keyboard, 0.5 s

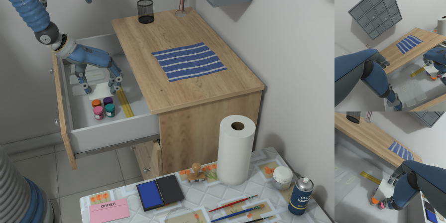R -305 816 1172, 0 100 0, 95 0 30, 71, tips 27 27 198, 37 121 200, 7 126 200, -22 120 194. L -438 547 1406, 0 100 0, -95 0 -30, 154, tips 27 17 196, 37 -167 198, 7 -168 200, -22 -169 194. Camera 1731, -2 63 77, 100 4 0

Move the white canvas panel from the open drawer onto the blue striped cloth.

R> d38 r98 w12 x15
